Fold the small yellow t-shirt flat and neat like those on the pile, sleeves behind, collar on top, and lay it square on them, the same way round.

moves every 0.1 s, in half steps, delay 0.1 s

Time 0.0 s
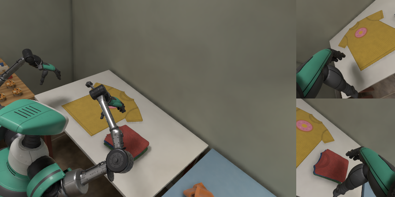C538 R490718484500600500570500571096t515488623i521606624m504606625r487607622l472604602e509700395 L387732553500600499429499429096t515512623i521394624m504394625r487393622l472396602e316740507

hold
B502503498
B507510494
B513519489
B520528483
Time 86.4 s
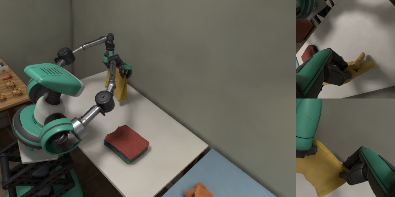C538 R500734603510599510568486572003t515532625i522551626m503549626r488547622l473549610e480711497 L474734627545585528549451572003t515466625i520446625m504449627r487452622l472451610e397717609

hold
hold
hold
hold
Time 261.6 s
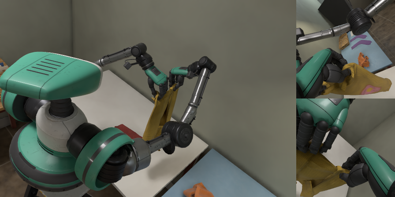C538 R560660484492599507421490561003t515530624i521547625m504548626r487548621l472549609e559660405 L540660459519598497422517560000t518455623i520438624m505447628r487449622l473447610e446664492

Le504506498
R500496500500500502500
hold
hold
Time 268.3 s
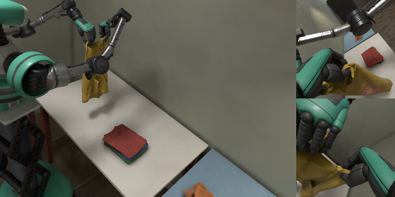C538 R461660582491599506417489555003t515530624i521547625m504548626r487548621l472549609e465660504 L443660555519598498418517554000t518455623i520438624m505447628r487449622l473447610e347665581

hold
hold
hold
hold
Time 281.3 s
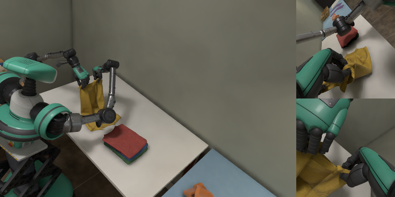C538 R452743588493600506421491561003t515530624i521547625m504548626r487548621l472549609e482751510 L432743563506600507421500562000t518455623i520438624m505447628r487449622l473447610e341734602

R460548530498502498500 L460548530
R458548530498502498500 L458548530e442524501
R458548530498500498500 L458548530502500502500
R458548530 L458548530
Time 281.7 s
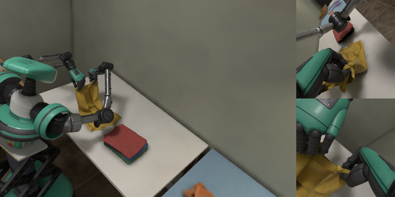C538 R444753595494600504422493562003t515530624i521547625m504548626r487548621l472549609e478755514 L424754570505600507421500562000t518455623i520438624m505447628r487449622l473447610e330740603

R458550530500500498500 L456550530
R456548532 L456548530500500502500
R456546532500500498500 L458546530502500504500
R456546530500500498500 L458546530
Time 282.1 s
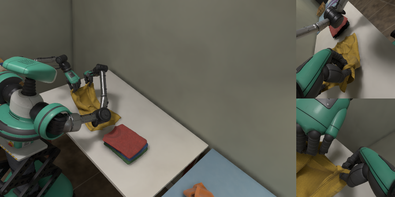C538 R435763602495600503421494561003t515530624i521547625m504548626r487548621l472549609e473759518 L414764577505600508421499562000t518455623i520438624m505447628r487449622l473447610e317746602

R456546530500500498500 L458544530
R458546530500500498500 L460544528502500502500
R460544528 L462542528
R462540528 L462540528502500504500
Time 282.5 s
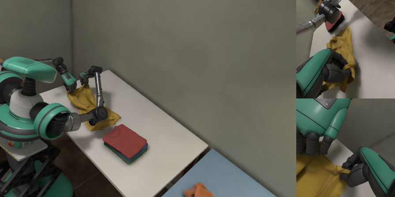C538 R426774609497600502421496561003t515530624i521547625m504548626r487548621l472549609e467762522 L406774584503600509421497562000t518455623i520438624m505447628r487449622l473447610e307749599

R464538526 L464536526
R464536524502500502500 L466534524502500504500
R466534522 L468532522
R470532522502500502500 L468532520502500502500
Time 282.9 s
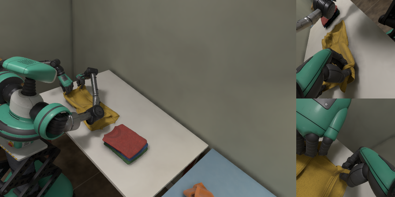C538 R418782615496600502421496561003t515530624i521547625m504548626r487548621l472549609e462764526 L398782590502599510421495562000t518455623i520438624m505447628r487449622l473447610e299750596

R472528520502500502500 L470530520502500502500
R474528518502500502500 L474528518
R476526516 L478526516e480494490
R480524514 L480522514
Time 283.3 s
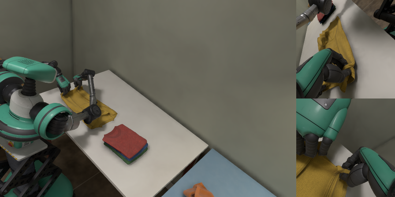C538 R412789619495600503421494561003t515530624i521547625m504548626r487548621l472549609e457766528 L392789594500599511421494562000t518455623i520438624m505447628r487449622l473447610e293751593

R488514508502502500500 L488512510
hold
hold
hold
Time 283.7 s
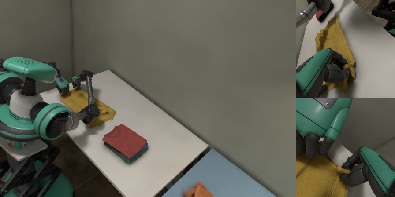C538 R409792622495600504422493562003t515530624i521547625m504548626r487548621l472549609e454767529 L390792596501599511422494562000t518455623i520438624m505447628r487449622l473447610e291750592

hold
hold
L498500500
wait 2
L500500500
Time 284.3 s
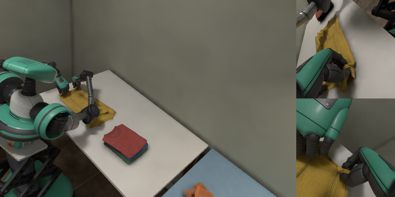C538 R409792621495600504422493562003t515530624i521547625m504548626r487548621l472549609e454767529 L389792596500599511421494562000t518455623i520438624m505447628r487449622l473447610e291750592

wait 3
R498500502t505538483i498483491m501491494r500502501l499503500 L498500500t502470483i500514495m500515492r500497500l499498500
Rt502518494i500504500m500508499r500509501l497513502 L498500502t499493495i500501499m499498496r500491500l498491501
R496500502t501493500i500524502m500526501r499526501l498525502 L496498502t497521501i500487501m498480497r499474501l499476501
R496498502t500482501i500529501m501528501r500528501l501525500 L496498502t496532502i500482501m499478499r500473500l501474499
R496498502t500476502i499525499m502522499r501518499 L496500502t497534502i501484501m500483499
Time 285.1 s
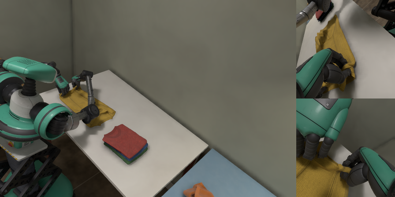C538 R409792622495600504421493562009t515534623i521557626m503559626r487559623l469562612e454767529 L389792597500599511421494562005t518458622i520434624m504440626r487438623l471436611e290750592

R498500502t500487501i500513499r501510499l502508498 L496500502t499517500i501492500m500489499r501493499l501492499
R496500504t500496500i500504499m501504499l501506499 L496498502t500504500i500498500
L496498504m500497500l500499500
R494500502t500501500m499500500 L496500504i500501500
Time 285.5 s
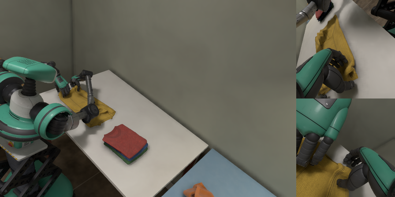C538 R408792623495600504422493562053t515512625i521581625m505581625r488580622l472580610e453766530 L388792597500599511422494562053t515488624i521419625m504420625r487419622l472417609e290750591

R494500502 L494500502
R494498504 L494498502
R494496504 L494498504
R494494504 L494494504
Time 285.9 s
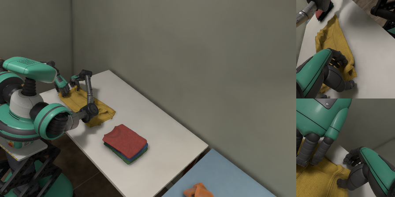C538 R407792623495600504422493562052t515513625i521580625m504581625r487581622l472582610e452766531 L387792598500599511421494562052t515487625i521420625m504420625r487419622l472417609e289749591

R494492504 L494490504
R494488504 L494486504
R496484502 L494484504
R500476500 L500476500
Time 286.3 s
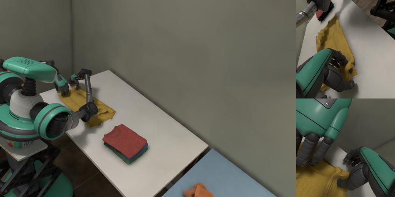C538 R406791624495600504422493562052t515513625i521580625m504581625r487581622l472582610e451765532 L386790599500599511421494562052t515487625i521420625m504420625r487419622l472417609e288749590

R506468496e510482504 L506468494
R512456492498498500500 L514458488498500498500
R520450488498500498500 L518450486
R526448484 L522448482498500496500
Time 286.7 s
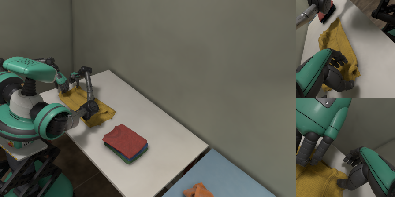C538 R407784624495600504421494561052t515513625i521580625m504581625r487581622l472582610e453761533 L387784598501599510421494562052t515487625i521420625m504420625r487419622l472417609e289748591

R530450482 L524452478
R536456480 L528458474498500498500
R544462478498500498500 L534462470498500498500
R556464471 L540464466496500496500e532492518
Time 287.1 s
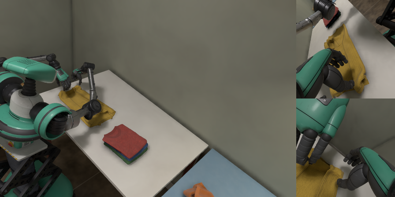C538 R413774620496600504421494562052t515513625i521580625m504581625r487581622l472582610e457758531 L392774594503600509421497562052t515487625i521420625m504420625r487419622l472417609e294747594

R564466467 L544464460
R574466463 L548468454498500496500
R580470461 L552470452498500496500
R584474461 L554472450
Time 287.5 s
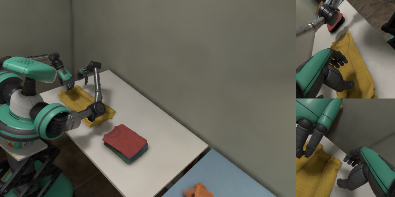C538 R424767614496600503421495562052t515513625i521580625m504581625r488581622l472582610e465757526 L400767586504600508421499562052t515487625i521420625m504420625r487419622l472417609e303746598

R584478461498500498500 L554476450498500496500
R580480461e540488468 L552482452496500496500
R576486461 L550486454496500496500e550490512
R572492463 L546492456
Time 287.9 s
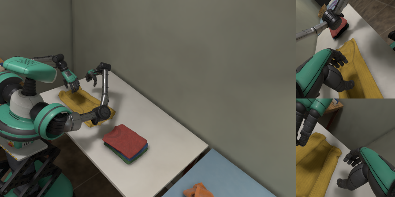C538 R444761604497600503421496562052t515513625i521580625m504581625r488581622l472582610e474755519 L412761574507600506421502562052t515487625i521420625m504420625r487419622l472417609e315745602

R568496467 L544496460498500496500
R564500467 L542498462
R562500469 L540498464498500496500
R558500469500498502500 L538500464498500496500
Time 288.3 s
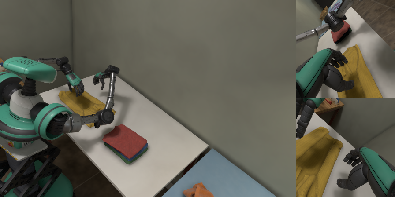C538 R459760596497600503421496562052t515513625i521580625m504581625r488581622l472582610e480756512 L422760565508600504421504562052t515487625i521420625m504420625r487419622l472417609e326744603

R556498469 L536500466
R554500472 L536498468498500498500
R552498474 L534498470498500496500
R552500474500500502500 L532500470
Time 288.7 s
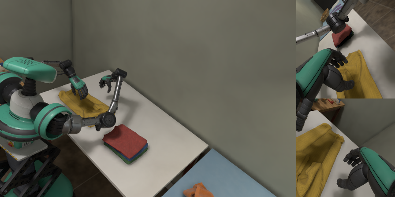C538 R471760590496600503421495561052t515513625i521580625m504581625r488581622l472582610e483756506 L430760558510599503421506561052t515487625i521420625m504420625r487419622l472417609e335743603

R548500474 L530500472498500498500e528492498
R544500476 L530500474498500498500
R542498478 L528498476
R538498480 L526498478500500496500
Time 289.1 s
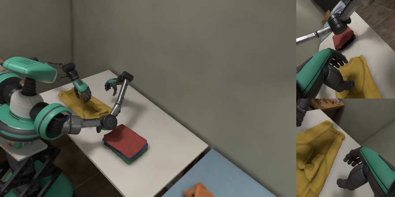C538 R481760584495600503421494561052t515513625i521580625m504581625r488581622l472582610e486755502 L437760551512599502421508561052t515487625i521420625m504420625r487419622l472417609e342742602

R536498482502502500500 L524498478498500496500
R534500482 L520500480
R528500484500500500500 L518500484
R516498490 L510500490
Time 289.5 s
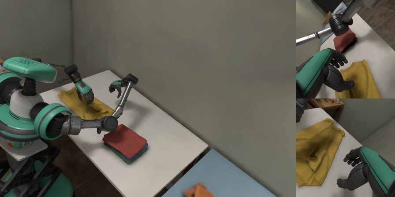C538 R489760580495600504422493562052t515513625i521580625m504581625r488581622l472582610e487755498 L442760546513599501422510561052t515487625i521420625m504420625r487419622l472417609e348742601

hold
hold
hold
R500500500
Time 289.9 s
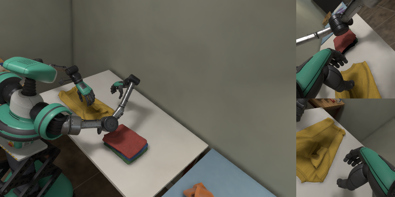C538 R491760579495600504421493561052t515513625i521580625m504581625r488581622l472582610e487754498 L443760545513599501422510561052t515487625i521420625m504420625r487419622l472417609e349742600

R500500500
R494502498t500505499i500495500m500495500r500495500l500496500
R484508494
R478512490t500505500i500495500m500496500r500494499l500496500
R474516490t500504500i500496500m500496500l500496500
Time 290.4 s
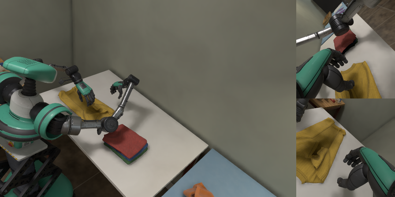C538 R490761578495600504421494561045t515517624i521577625m504577625r488577622l472579610e488755497 L443760545513599501422510561052t515487625i521420625m504420625r487419622l472417609e349742600

R470520490i500498500m500499500r500498500e504516478
R468524488498500500500t501516497i500492499m501496499
R466526486498500498500t500502500i500499500m500499500
R466530488t501511498i500494499m500496500
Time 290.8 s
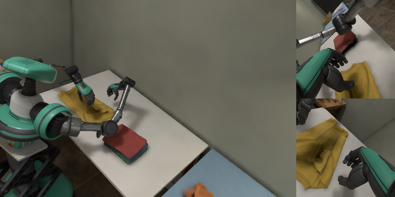C538 R483765576495600503421494561034t516524624i521571625m504574625r488574622l472575610e488759493 L443760545513599501422510561052t515487625i521420625m504420625r487419622l472417609e349742600

R468532488t499493502i500504501m500501501
R468534488498500500500t499493501
R470536488
R472536490500500498500
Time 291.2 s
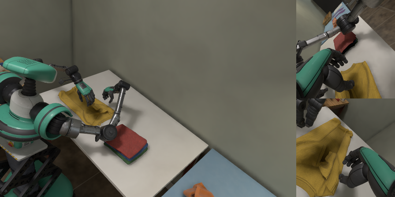C538 R476772574496600503421495561033t515524624i521572625m504573625r488573622l472575610e488764488 L443760545513599501422510561052t515487625i521420625m504420625r487419622l472417609e349742600

R474538492
R476538492
R480538492498500500500
R484538494
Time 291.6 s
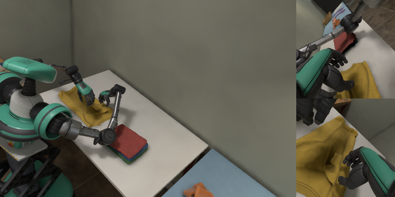C538 R471781572497600502421496561038t515521624i521573626m504573625r488573622l472575610e487768484 L443760545513599501422510561052t515487625i521420625m504420625r487419622l472417609e349742600

R486540494
R488538496
R490534496
R492530498
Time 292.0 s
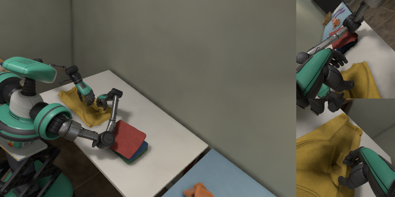C538 R467789571497600502421497562038t515521624i521573626m504573625r488573622l472575610e486772481 L443760545513599501422510561052t515487625i521420625m504420625r487419622l472417609e349742600

R496522500
R498512500
hold
hold
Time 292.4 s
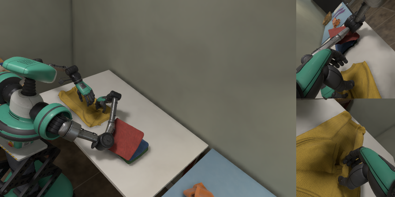C538 R466793571497600502421497562038t515521624i521573626m504573625r488573622l472575610e485773479 L443760545513599501422510561052t515487625i521420625m504420625r487419622l472417609e349742600

hold
hold
R502500500t500505500i500494500m500495500r500495500l501496500
R504500498
Rt500505500i500494500m500495500r500495500l500496500
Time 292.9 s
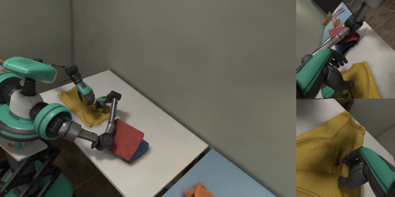C538 R466793571497600502421497562035t515522624i521572626m504572625r488572622l472574610e485773479 L443760545513599501422510561052t515487625i521420625m504420625r487419622l472417609e349742600

R504498498t500504500i500494500m500495500r500495500l500496500
R504498498t500504500i500493500m500495500r500495500l500495500
R504500496t500504500i500493500m500495500r500494500l500495500
R504500496t500504500i500493499m500495500r500494500l500494500
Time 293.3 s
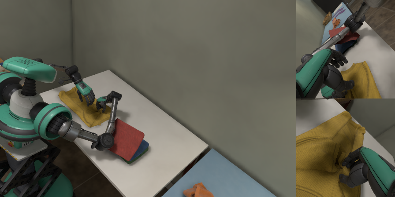C538 R467793570497600502421497562022t515527624i521564626m504566625r488565622l473568610e485773479 L443760545513599501422510561052t515487625i521420625m504420625r487419622l472417609e349742600

Rt500504500i500493499m500495500r500494500l500494500
R504500498t500504500i500494500m500494500r500494500l500494500
R504500498t500504500i500495500m500494500r500494500l500494500
Rt500505500i500494500m500494500r500494500l500494500
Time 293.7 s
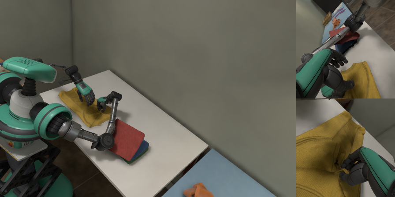C538 R467793570497600502421497562011t515532624i521556626m504559626r488558622l472561610e485773478 L443760545513599501422510561052t515487625i521420625m504420625r487419622l472417609e349742600

Rt500505500i500494499m500494499r500494500l500494500
R500498498t500505500i500493498m500494499r500494500l500494499
R500496500t500506499m500494499r500495499l500494499
R502490502t500503499i500499499m500494499
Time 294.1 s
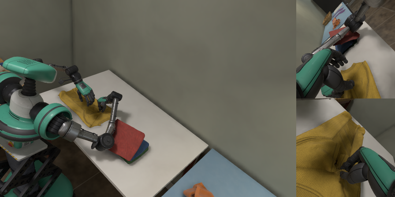C538 R468793570497600502421497562002t515534625i521549625m504553626r487550622l472553609e485773478 L443760545513599501422510561052t515487625i521420625m504420625r487419622l472417609e349742600

R504484504t501512497i500495499m500497499
R506480506t503528489i498487494m501494496
R506480506t506541480i497479490m501491494
R504480504t506543476i494477488m501488493
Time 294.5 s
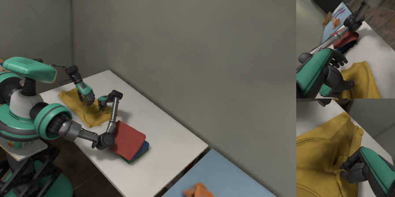C538 R469790570497600502421497562000t515536625i524549625m504551626r487547621l472549609e486772480 L443760545513599501422510561052t515487625i521420625m504420625r487419622l472417609e349742600

R504478506i493479488
R508476510i495477487
R512474514
R514474516i496476487
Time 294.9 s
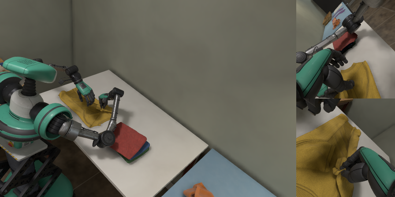C538 R470786572497600502421497562000t512539624i522549625m503551626r487547621l472549609e486770482 L443760545513599501422510561052t515487625i521420625m504420625r487419622l472417609e349742600

R514474516
R512474516
R514472516
R514472516
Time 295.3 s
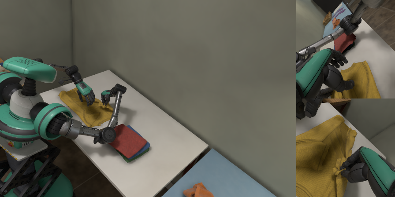C538 R473780575497600502421497562000t512539624i522549625m503551626r487547621l472549609e486768488 L443760545513599501422510561052t515487625i521420625m504420625r487419622l472417609e349742600

R512476516
R508484510
hold
hold
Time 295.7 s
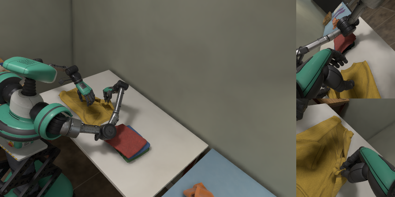C538 R475775578497600502421497561000t512539624i522549625m503551626r487547621l472549609e486765492 L443760545513599501422510561052t515487625i521420625m504420625r487419622l472417609e349742600

hold
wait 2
R502498502 L506504506t500495500i500505500m500505500r500505500l500505500
R506496508 L510510512
R510494512 L512516514502500502500t500495500i500505500m500505500r500505500l500505500
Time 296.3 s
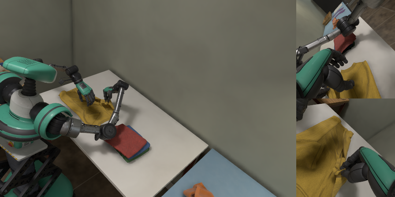C538 R476775578497600502421497562000t512539624i522549625m503551626r487547621l472549609e486765492 L443761546513599501422510561050t515486625i521421625m504421625r487420622l472419609e349742600

R510494512 L514518518t500499500i499500500m500499500r500503500l500503500
R510494512 L514520518502500502500t500490498i500505499m500502499
R512496514 L514522520502500502500t500498500i500502500m500502500
R512496516 L516526520502500502500t500493499i500504500
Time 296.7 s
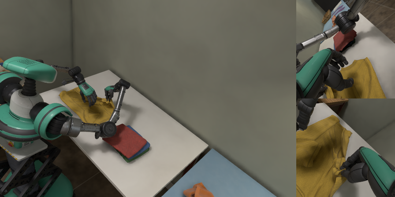C538 R478774581497600502421497562000t512539624i522549625m503551626r487547621l472549609e486763495 L446765549512599502422508561040t515480624i521426625m504424625r487426622l472424609e350744600

R512496516 L516528520502500502500t501483496i500509499m500505500
R514496516 L516530518502500502500t500502500i500499500m500501500
R514498516 L514530518502500502500
R514498518 L514532518502500504500
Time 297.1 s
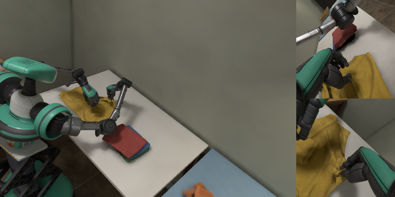C538 R481773584497600501421497561000t512539624i522549625m503551626r487547621l472549609e485761499 L450771553510599503422506562022t516468622i521432624m504429625r487426622l472424609e352746599

R514498518 L512532516
R514500518 L512534514502500502500
R514502516 L510536512504500502500e504506498
R512504516 L508536510e504504498
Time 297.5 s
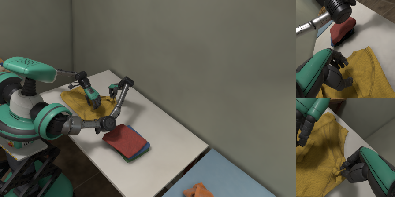C538 R484773588497600501421497562000t512539624i522549625m503551626r487547621l472549609e484759503 L453778557508600504421504562036t515479624i521427625m504427625r487426622l472424609e354749598

R512504516 L508534510502498502500
R510504516 L508534510
R510508514 L506534508
R510508512 L504532506502500502500
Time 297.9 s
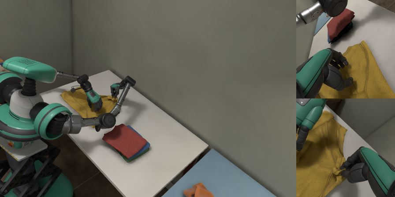C538 R487774592497600501421497561000t512539624i522549625m503551626r487547621l472549609e483757506 L455785559506600506421502561036t515479624i521427625m504427625r487426622l472424609e354751597

R508506512 L504528504
R508506510 L504526502
R506506508 L502522502
R504502506 L500512502
